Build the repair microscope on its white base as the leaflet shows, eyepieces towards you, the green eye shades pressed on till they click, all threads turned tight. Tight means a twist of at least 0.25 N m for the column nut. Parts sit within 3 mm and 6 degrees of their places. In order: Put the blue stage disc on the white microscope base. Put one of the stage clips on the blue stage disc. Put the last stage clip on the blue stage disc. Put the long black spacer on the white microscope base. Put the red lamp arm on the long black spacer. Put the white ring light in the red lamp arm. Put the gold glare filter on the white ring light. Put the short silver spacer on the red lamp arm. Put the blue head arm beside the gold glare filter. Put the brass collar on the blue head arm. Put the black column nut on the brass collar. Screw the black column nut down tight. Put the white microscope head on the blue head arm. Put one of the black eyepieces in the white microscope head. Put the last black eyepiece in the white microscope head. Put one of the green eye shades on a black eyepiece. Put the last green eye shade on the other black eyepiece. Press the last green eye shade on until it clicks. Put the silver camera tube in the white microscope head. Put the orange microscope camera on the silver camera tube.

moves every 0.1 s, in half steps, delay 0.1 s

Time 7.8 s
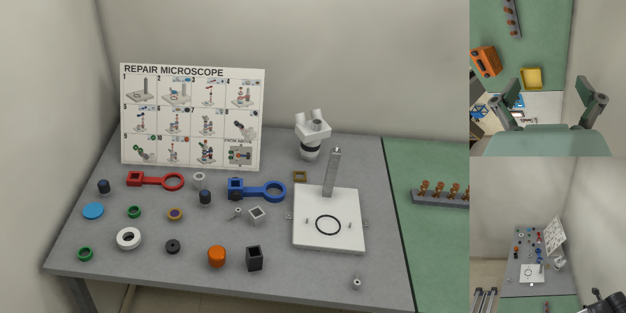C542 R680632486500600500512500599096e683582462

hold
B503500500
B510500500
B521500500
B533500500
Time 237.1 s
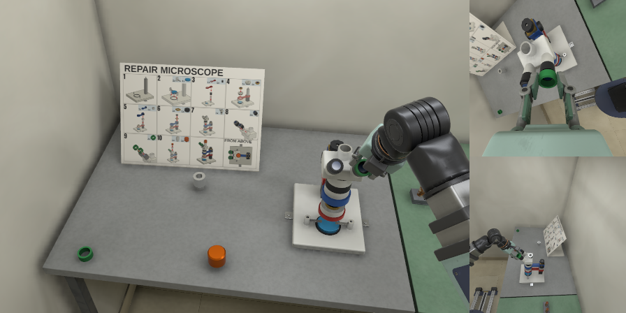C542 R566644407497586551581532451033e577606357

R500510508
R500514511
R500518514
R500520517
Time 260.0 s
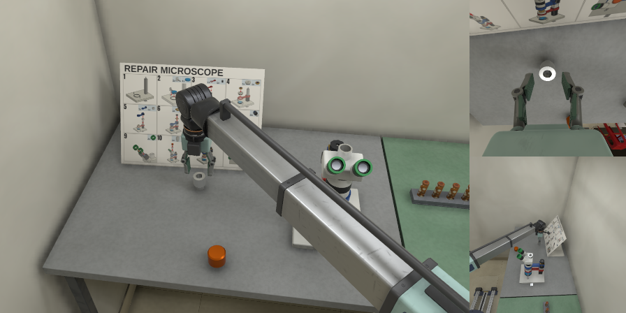C542 R476702463500600500599500487052e491644442

R500550500
R500532500
hold
hold
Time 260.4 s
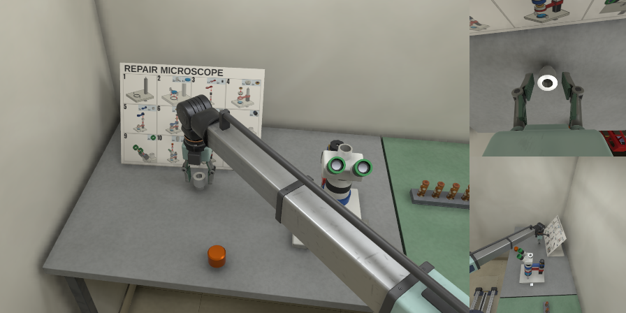C542 R476709463500600500599500487052e491651442

R500502500
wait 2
R500500500500500500460
R500500500500500500460
R500500500500500500460
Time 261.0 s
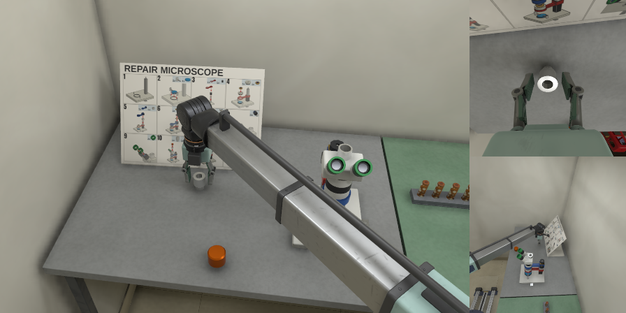C542 R476710463500600500599500487046e491652442

R500500500500500500460
R500500500500500500490
R500500500500500500490
R500500500500500500490
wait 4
R500476500
R501450499
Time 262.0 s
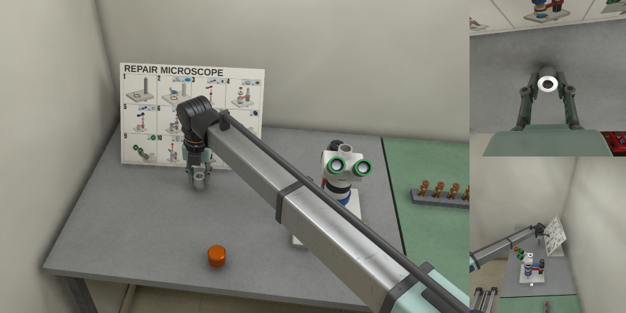C542 R476710463500600500599500487032e491652442

R514424495
R531414487
R554406479
R573400472
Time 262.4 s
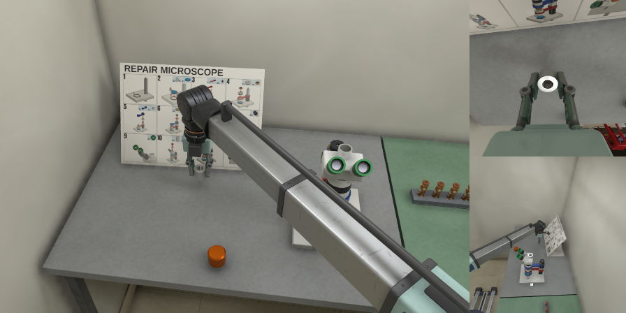C542 R479698462500600500599500487032e494640441

R587396467
R593396464
R594400463
R596400461
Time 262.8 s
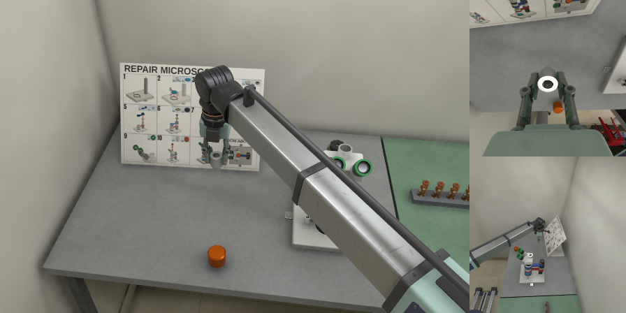C542 R491683457499600500599501487032e505629436

R597402463
R600404460
R603406460
R606410460
